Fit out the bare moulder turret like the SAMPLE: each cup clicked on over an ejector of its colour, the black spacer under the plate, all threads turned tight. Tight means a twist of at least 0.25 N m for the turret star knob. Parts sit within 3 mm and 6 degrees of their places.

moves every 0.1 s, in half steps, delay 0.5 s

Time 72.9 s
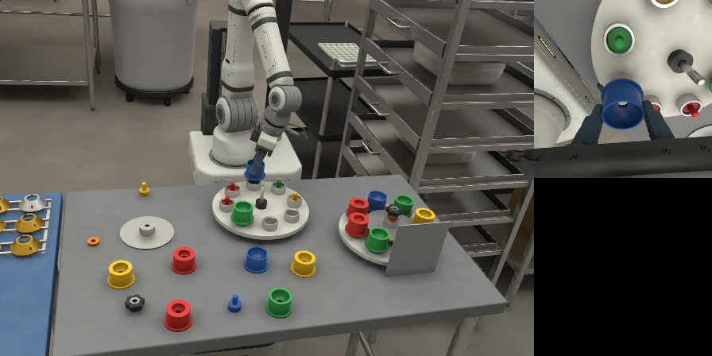C531 R511698600472596503489500401051e494581660

R500510498
R500498498
R500496500
hold
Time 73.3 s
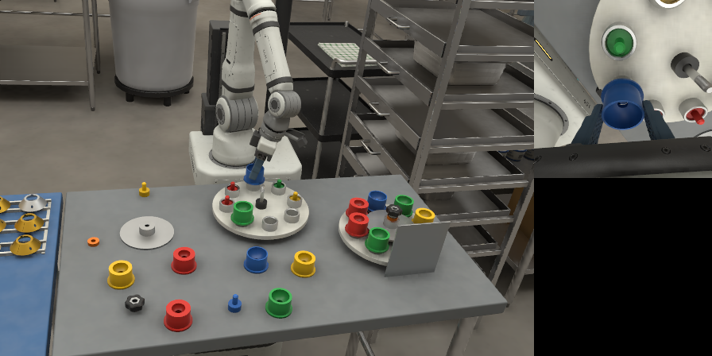C531 R511703600472596503489500401051e496581656

hold
R500500500
hold
hold
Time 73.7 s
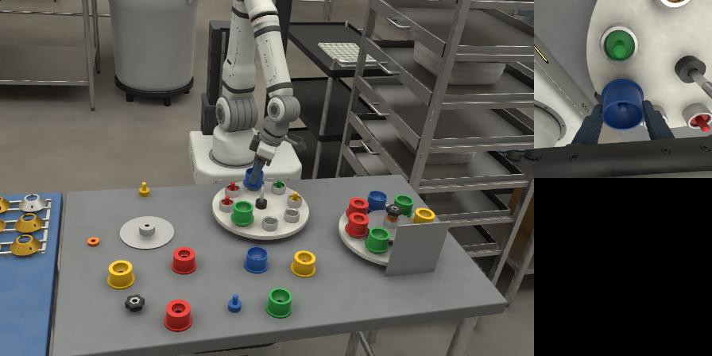C531 R511706600472596503489500401051e497581654

hold
R500500500500500500513
hold
R500498498
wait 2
R500484500
R500466500
R487456493498496498500
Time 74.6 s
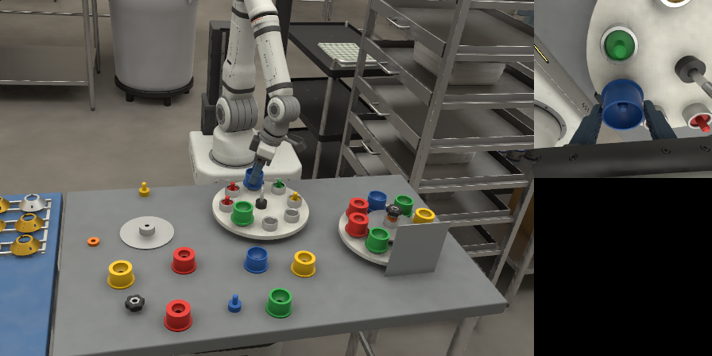C531 R511706600472596503490500401063e497581654

R470460481498492498500
R441472465500484496500
R418482450501476494500
R399492443501470492500
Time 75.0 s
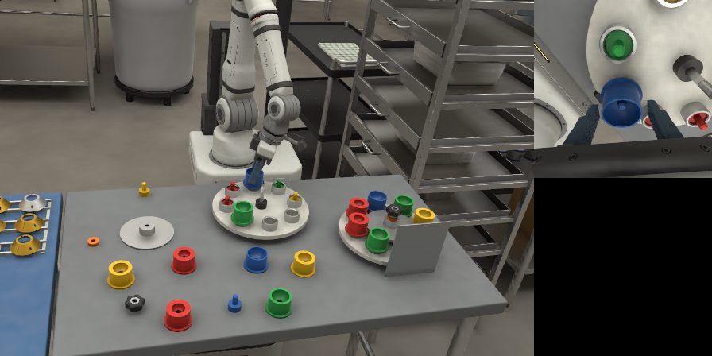C531 R511703600472596503490500401064e496581657

R392498446501468492500
R388504452501466492500
R387506460501464490500
R384508468501460490500
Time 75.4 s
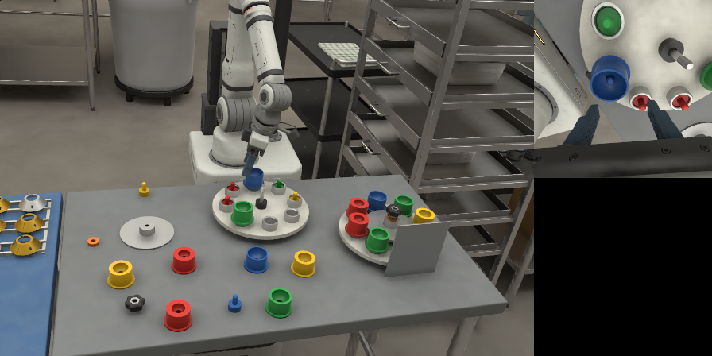C531 R501697593476597500500500400064e494582663

R384512478503460490500
R386516490503460492500
R390520500505460492500
R396524515505460492500
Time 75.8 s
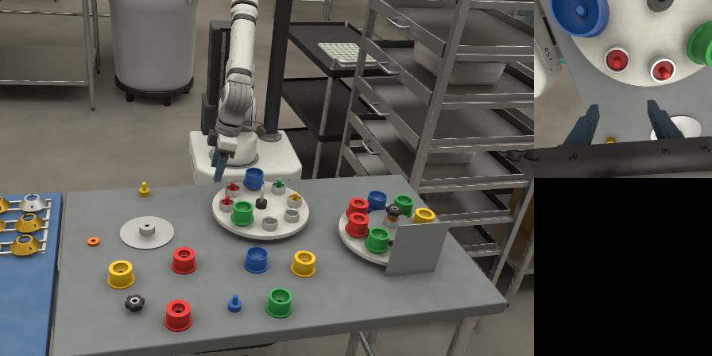C531 R482697584482598497520501402064e495581660

R399528525507460493500
R410532536507462493500
R424534539507466493500
R447534533504476496500
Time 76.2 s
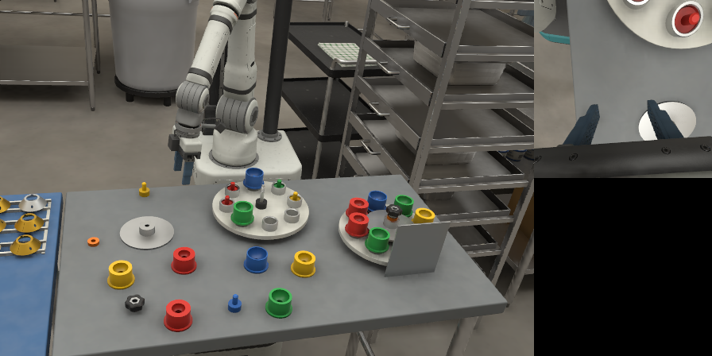C531 R457700581492600495549500413064e492582649

R468530521504484498500
R487520511
hold
hold
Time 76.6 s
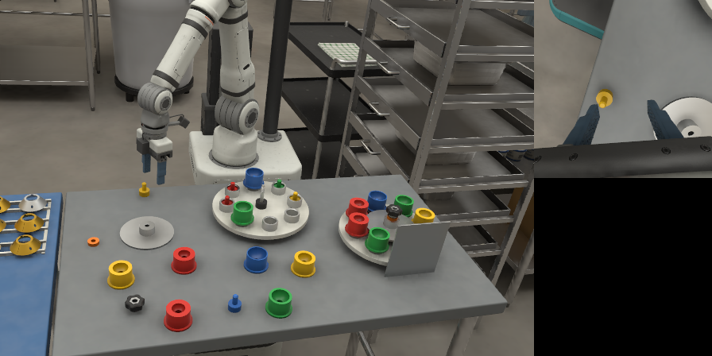C531 R439706587499600498569499428064e482583641

hold
hold
R500514500500500500460
R500528500500500500460
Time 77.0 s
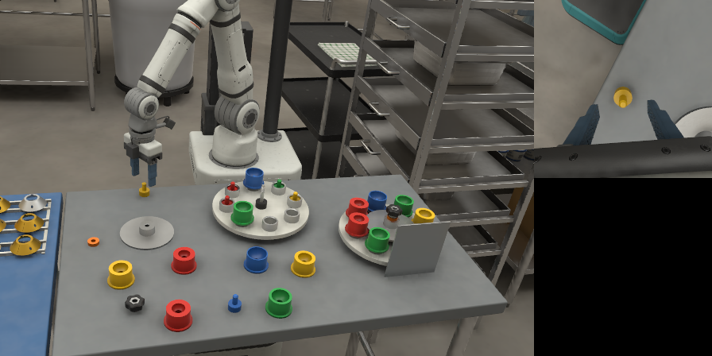C531 R434710590500600500574500433064e478585638

R500532500500500500460
R500524500500500500460
R500514502500500500460
R500506500500500500460
R500500500
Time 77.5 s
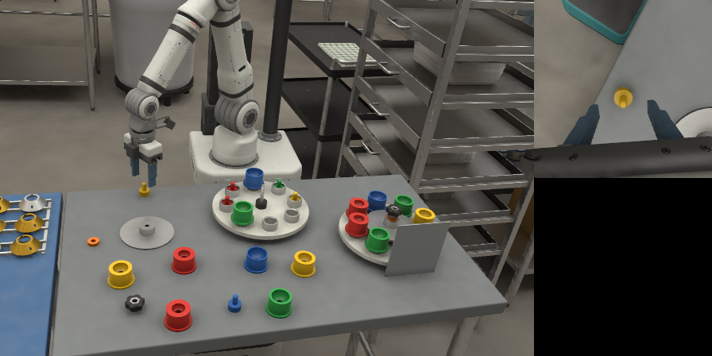C531 R435711590500600500574500433063e477585637

hold
hold
hold
hold
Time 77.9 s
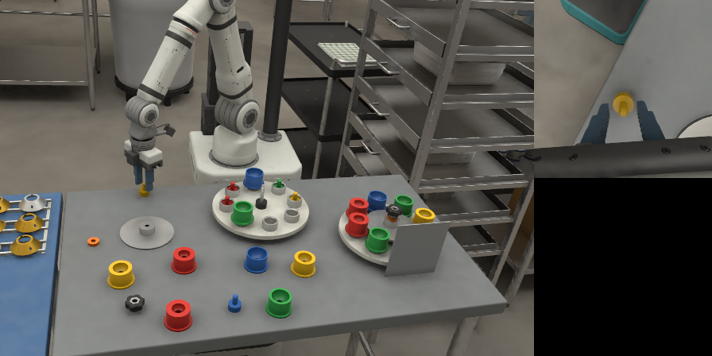C531 R435716590500600500574500433032e475586635

R502498500
R508484497
R521466492
R546452480
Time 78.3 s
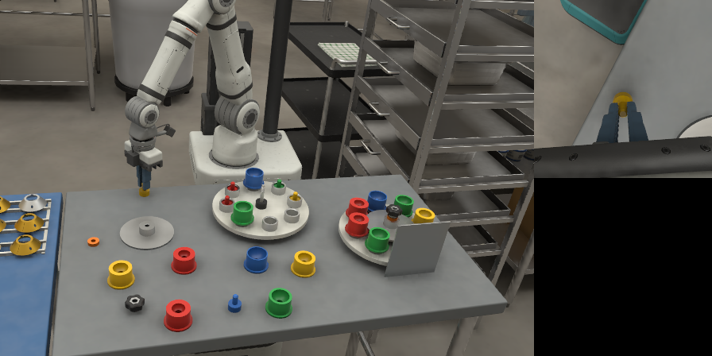C531 R435716590500600500574500433011e475586635

R573448468
R592450462
R598454459
R600458459
R600462457
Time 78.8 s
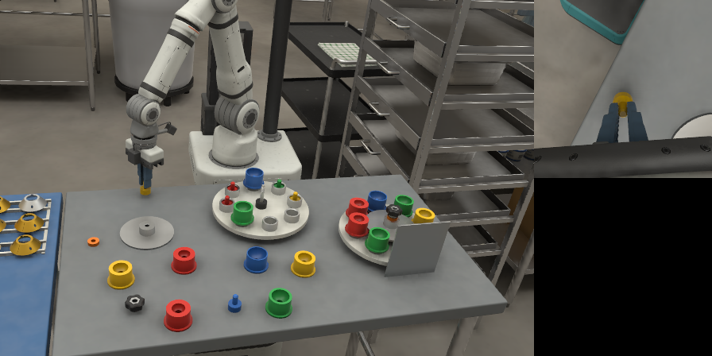C531 R437711589500600500574500433011e480584638

R602466457
R602468457
R604472457
R604476455
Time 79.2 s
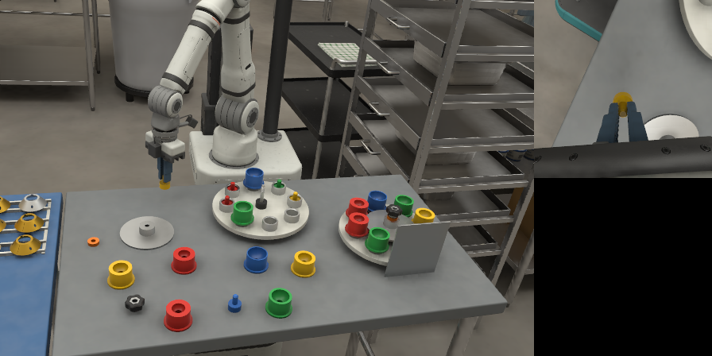C531 R455702582499600500574501433011e489582645

R605480453
R604482455
R606488455
R608494456
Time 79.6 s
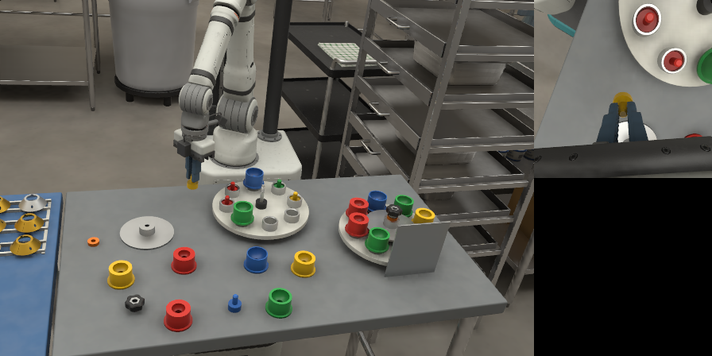C531 R473696574499600500574501433011e493582647

R607506453
R602518455
R586534462
R565546472
